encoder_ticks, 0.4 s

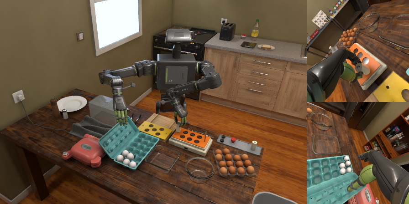R joints 78 69 -61 98 -98 71 -169, 523 -351 1056, 0 1 -100, 95 30 0, 96, tips 15 -12 123, 21 106 124, 4 106 125, -13 107 122, -28 104 102. L joints 101 2 -114 113 73 -97 156, 384 9 910, 2 -2 -100, -72 -69 0, 22, tips 14 -26 124, 23 -64 126, 6 -62 125, -10 -43 56, -22 -42 51. Torso joints 422. Base. Camera 1746 -165 1910, -86 0 -52, -1 100 1
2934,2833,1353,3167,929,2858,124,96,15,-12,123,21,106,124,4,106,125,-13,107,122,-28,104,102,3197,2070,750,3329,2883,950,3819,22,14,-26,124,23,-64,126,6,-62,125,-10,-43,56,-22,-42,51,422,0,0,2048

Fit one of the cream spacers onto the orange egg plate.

2934,2833,1353,3167,929,2858,124,96,15,-12,123,21,106,124,4,106,125,-13,107,122,-28,104,102,3185,2064,732,3323,2869,961,3828,7,18,-42,120,21,-51,122,6,-59,124,-11,-42,57,-21,-42,51,422,0,0,2048
